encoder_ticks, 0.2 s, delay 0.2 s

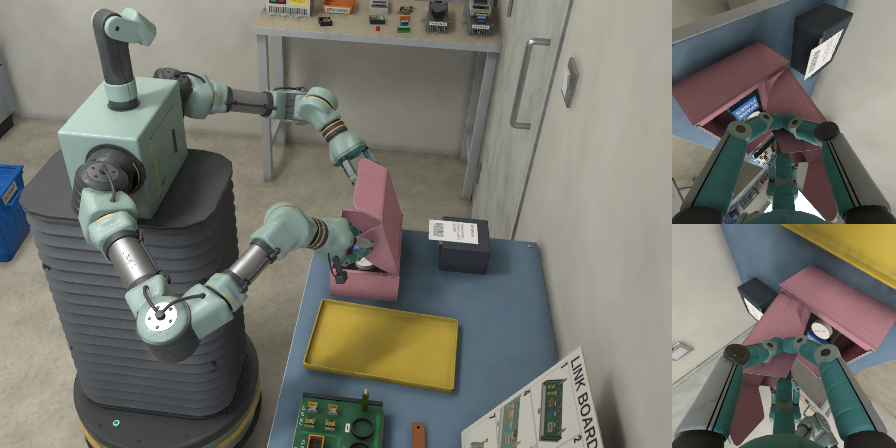R joints 72 54 -62 116 -128 65 60, 575 -157 146, 60 54 -59, -80 42 -43, 3, tips 0 -8 146, 6 2 145, -13 8 148. L joints 64 36 -51 119 -152 87 64, 572 60 146, 62 -52 -59, 78 45 43, 3, tips 0 5 147, 6 -4 146, -13 -8 148. Torso joints 247. Base. Camera 625 -1232 1055, -8 78 -62, 99 12 3
2862,2664,1347,3373,586,2784,2734,3,0,-8,146,6,2,145,-13,8,148,2780,2454,1463,3404,317,3032,2772,3,0,5,147,6,-4,146,-13,-8,148,247,0,0,2048

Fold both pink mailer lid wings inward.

2794,2709,1348,3401,587,2648,2619,0,0,0,142,-4,-3,139,2,-1,139,2720,2498,1454,3445,304,2911,2673,0,0,-5,142,-3,3,139,2,1,140,247,0,0,2048
